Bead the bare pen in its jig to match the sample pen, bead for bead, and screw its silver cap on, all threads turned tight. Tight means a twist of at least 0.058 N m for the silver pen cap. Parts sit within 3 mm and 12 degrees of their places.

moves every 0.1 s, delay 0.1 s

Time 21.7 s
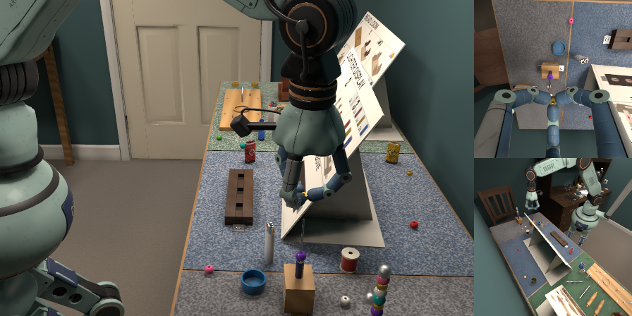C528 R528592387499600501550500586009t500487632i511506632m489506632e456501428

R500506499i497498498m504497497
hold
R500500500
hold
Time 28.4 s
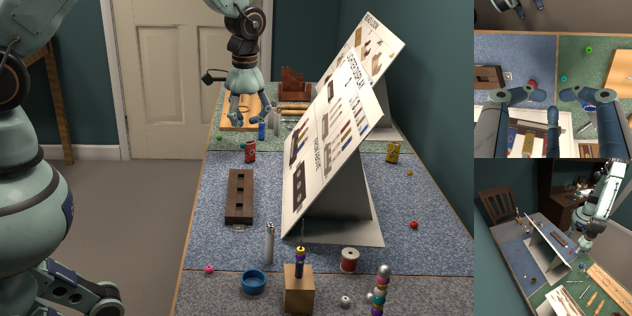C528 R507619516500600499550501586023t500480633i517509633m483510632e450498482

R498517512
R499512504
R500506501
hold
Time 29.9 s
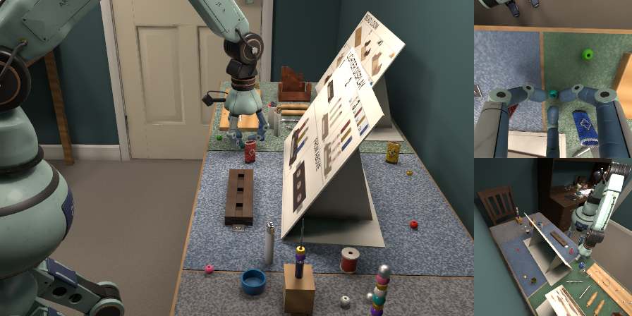C528 R506634520499600500550500586023t500480633i517509633m483510632e456507488

R500510500
R500507500
hold
R500501500
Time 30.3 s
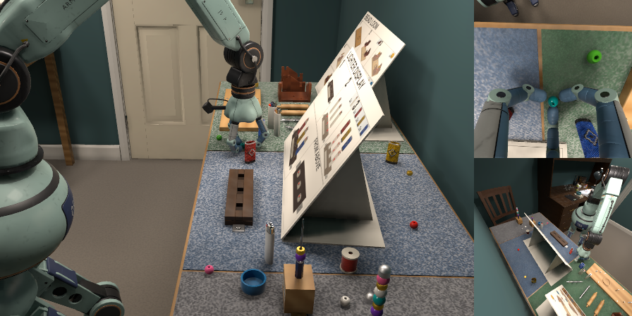C528 R506638520500600500550500586022t500481632i517509632m483509632e458510489

Ri500501500
hold
Rt500505500i496498500m504498500
hold
Ri496498500
Rt500504500i496498500m504498500
Ri496498500m504498500
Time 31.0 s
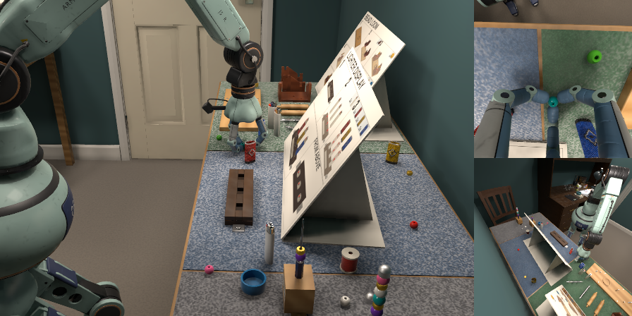C528 R506638520500600500550500586015t500485632i513508632m486508632e458510489

Rt500500499i499499499m501499499
Rt500501498i496498497m503498497
Rm504498497
Rt500503499i496497498
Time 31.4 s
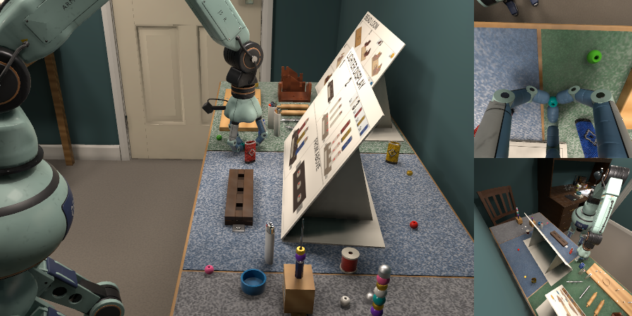C528 R506638520500600500550500586012t500486632i512507632m488507632e458510489

Rm504498498
hold
hold
R500495500
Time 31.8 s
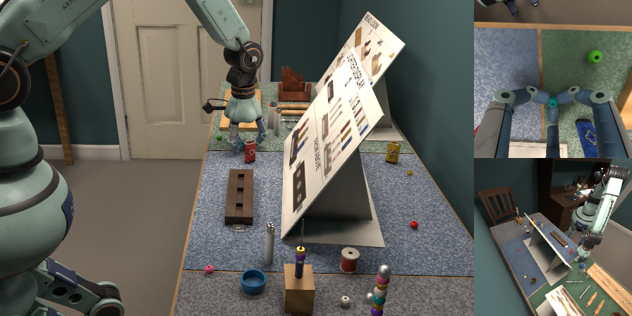C528 R506638520500600500550500586012t500486632i512507632m488507632e458510489

R500488500
R500477498
R500469493
R502463482
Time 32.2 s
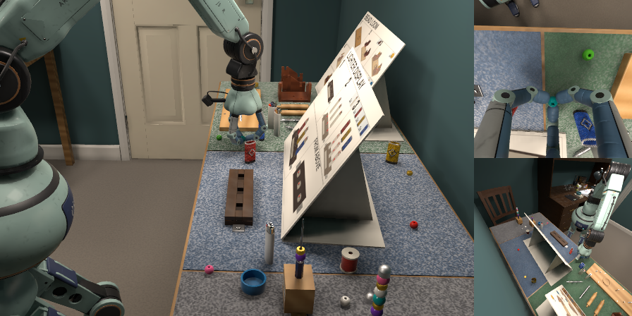C528 R506629519500600500550500586012t500486632i512507632m488507632e455504486

R502463471
R503467461
R503475455
R503481451
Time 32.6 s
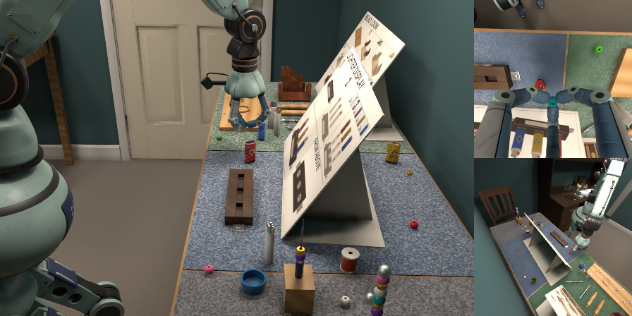C528 R508615503500600501550499586012t500486632i512507632m488507632e449494476

R503486451
R504488450
R504488449
R505488448
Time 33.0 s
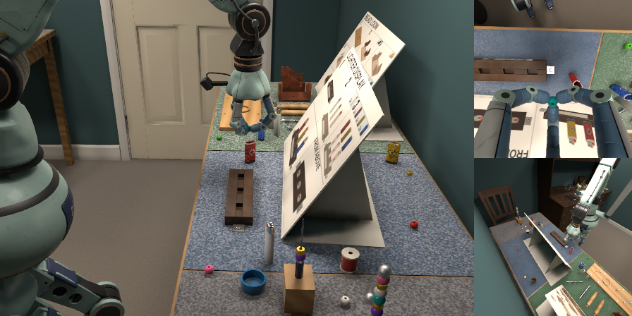C528 R509609481500600501550499586012t500486632i512507632m488507632e446489466

R505488449
R506488449
R506488450t500503498i496498497m503497499
R507488449
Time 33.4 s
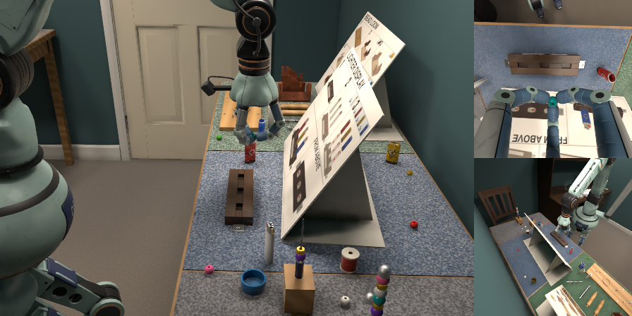C528 R512604459500600501550499586012t500486632i512507632m488507632e444487458

R507488449
R508488450
R509488450
R509488451
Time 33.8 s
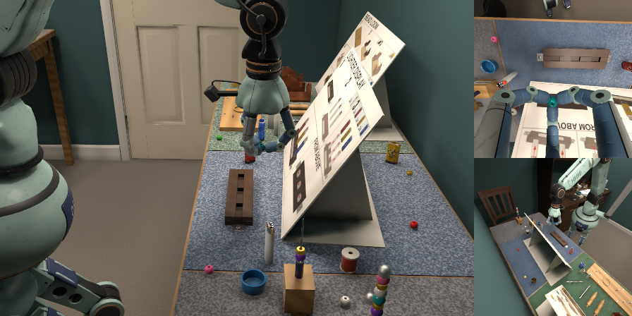C528 R515599439500600501550499586012t500486632i512507632m487506633e445487452

R510489451
R511489450
R512488450
R511488451
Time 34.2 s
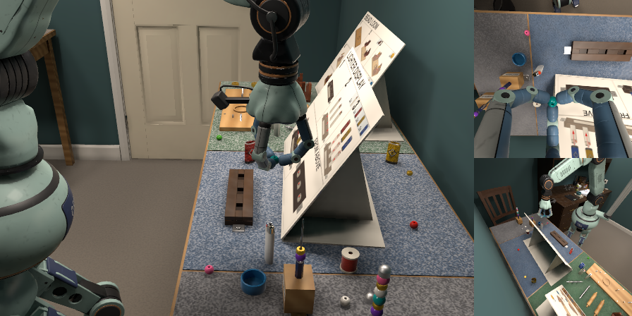C528 R520594418500600501550499586012t500486632i512507632m487506633e447490444

R511489450
R512492452
R511495454
R509501462i497497498m504498497
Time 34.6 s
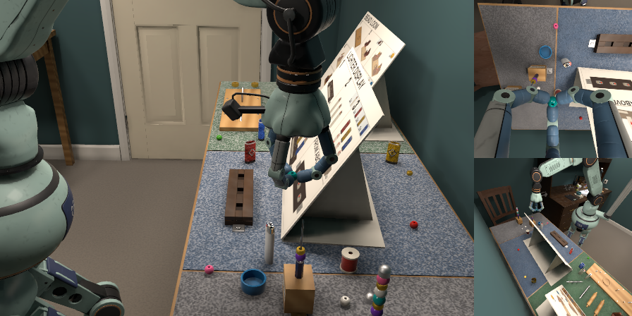C528 R525590397499600501550499586012t500486632i512507632m487506633e452495434

R507507471
R504510484
R501509494
R500506500
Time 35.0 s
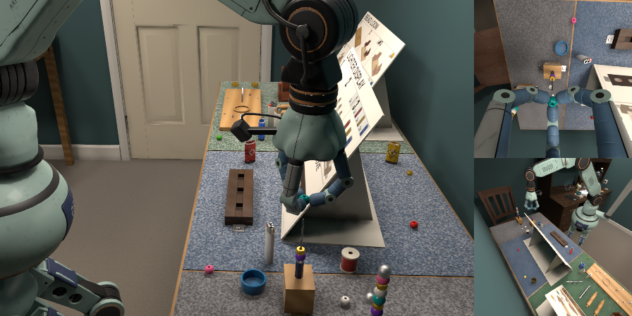C528 R528593386499600501550500586011t500486632i512506632m488507632e457502426

hold
R500500500
hold
R500500500
hold
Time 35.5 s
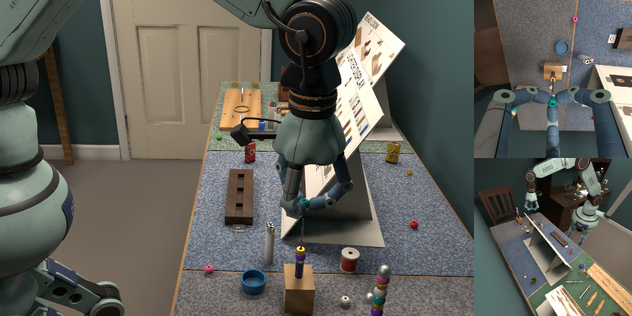C528 R528594386500600500550500586011t500486632i512506632m488507632e457502426

hold
R500506500
R501512501
R501512501
R501509500
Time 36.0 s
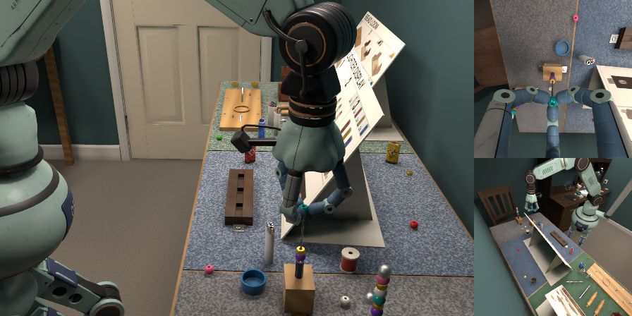C528 R528597386500600501550500586011t500486632i512506632m488507632e457503426

R500508500
R500510500
R500516500
R500522500
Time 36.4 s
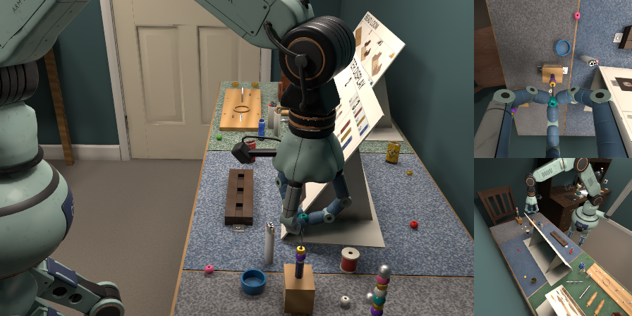C528 R528601386500600500550500586011t500486632i512506632m488507632e459504426

R500523500
R500521500
R500515500
R500508500
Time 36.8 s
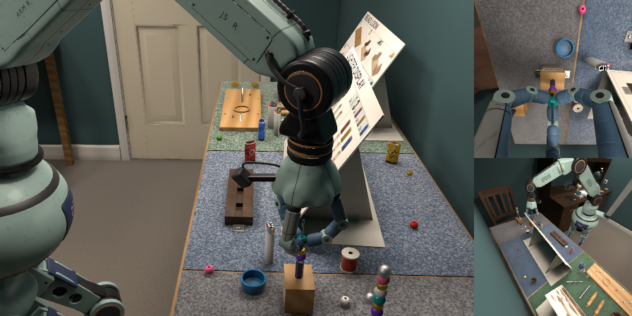C528 R528611386500600501550500586011t500486632i512506632m488507632e461507425

R500504500
hold
hold
hold
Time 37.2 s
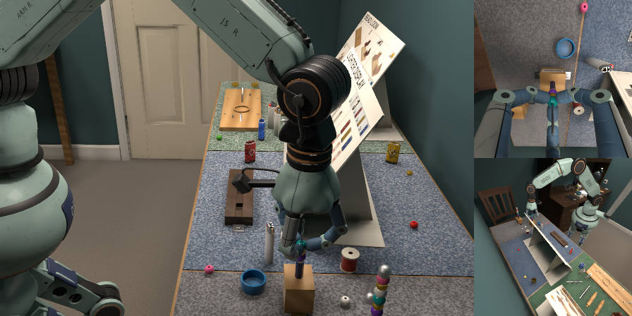C528 R528612386500600500550500586011t500486632i512506632m488507632e462508424

Rt500502499i499499500m502499499
Rt500501500i499500500m501500500
Rt500498500i502501500m498501500
Rt500495500i504502500m496502500
Ri503502499
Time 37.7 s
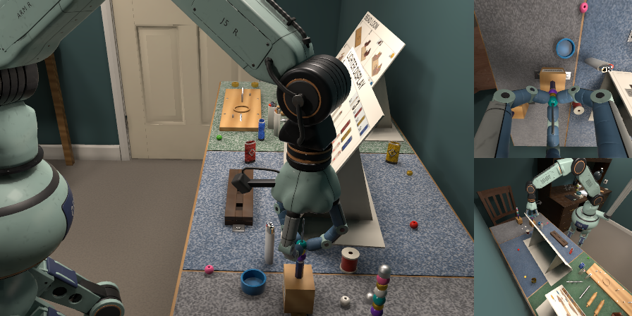C528 R528612386500600500550500586013t500485633i513507633m487507633e462508424

Ri503501500
Ri502501500
Rm499501500
hold
Ri500501500
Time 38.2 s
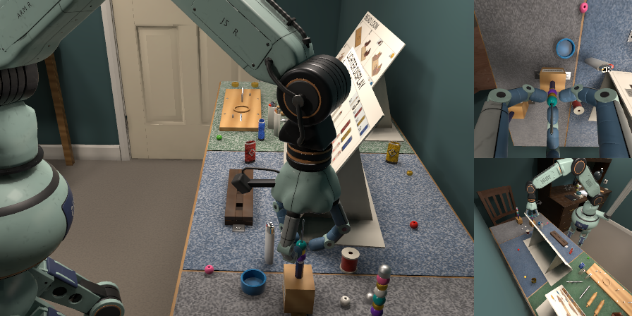C528 R528612386500600500550500586022t500481632i517509632m483510632e462508424

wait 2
R500492500
R500483500
R499471500
R499463500500501500500
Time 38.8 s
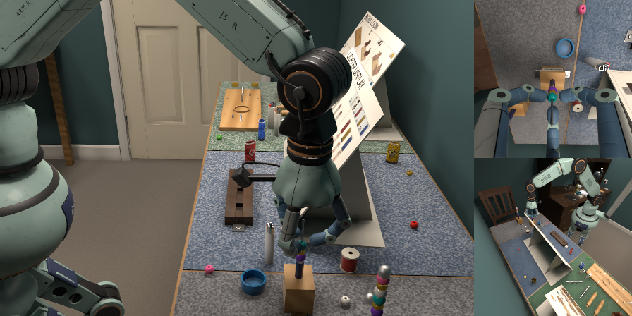C528 R528609386500600500550500586022t500481632i517510632m483510632e461507425

R500463499500504500500
R499468497500507500500
R498474495500512500500
R496479493500517500500
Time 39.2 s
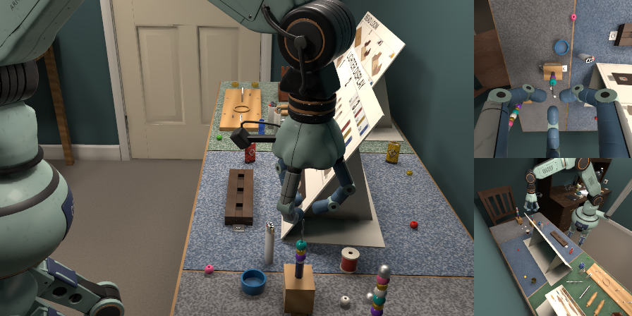C528 R528594386500600500555500583022t500481632i517510632m483510632e456501427

R495484491500519501500
R494488490500518501500
R494492489500518500500
R493493488500518500500
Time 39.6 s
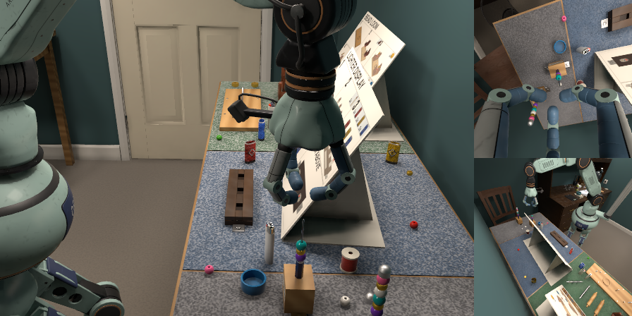C528 R526586382500600500575500566022t500481632i517510632m483510632e454500426

R493495487500518500500
R493497486500518500500
R492498486500518500500
R492499486500518500500
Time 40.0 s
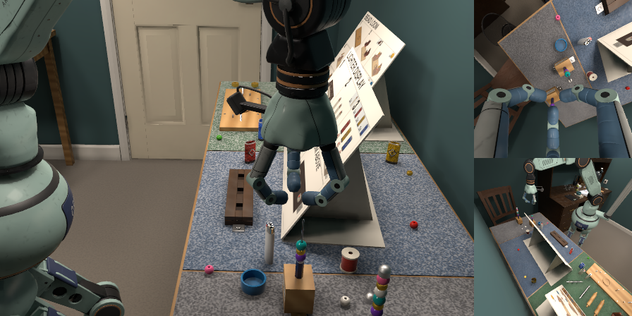C528 R523584376500600500590500543022t500481632i517510632m483510632e453499423

R491500486500518500500
R491502485500518500500
R490503482500518500500
R490503482500516500500
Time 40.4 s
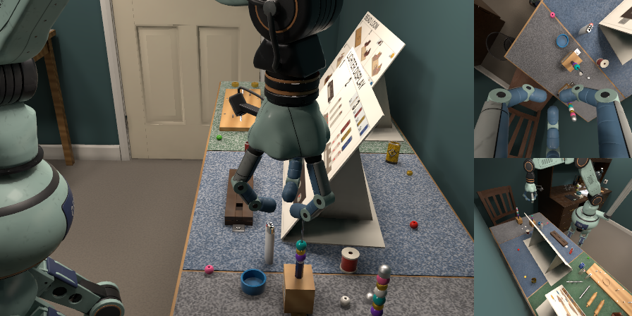C528 R519584370500600500599500516022t500481632i517510632m483510632e451499421

R492503485500509500500
R494503489500503500500
R497502495
hold
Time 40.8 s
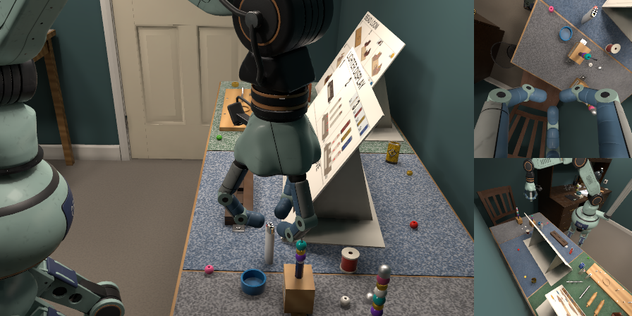C528 R515585364500600500600500501022t500481632i517510632m483510632e451500417

R500500500
hold
hold
B507501500
B520504500
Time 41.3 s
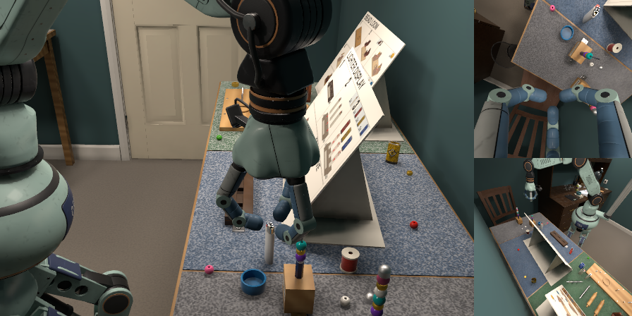C528 R515585363500600500600500501022t500481632i517510632m483510632e451500417

B534506500
R504501503 B545508500
B553510500
B558511500
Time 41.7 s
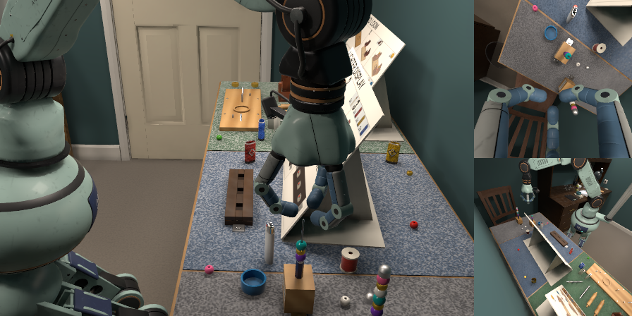C528 R529585371500600500600500501022t500481632i517510632m483510632e462500424

B560511500
B559510500
B553509500
B545508500
